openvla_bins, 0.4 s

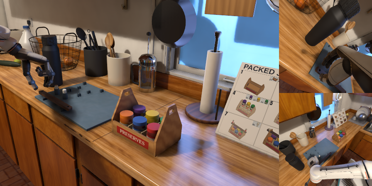R -499 -42 1174, 17 96 20, 69 -26 68, 33, tips 21 39 177, 34 94 178, 9 93 178, -14 57 94, -30 56 85. Base. Camera 495, 2 -92 -38

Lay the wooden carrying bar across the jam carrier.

129 149 137 128 128 128 62 128 128 128 128 128 128 128 128 128 128 128 128 128 128 128 128 128 128
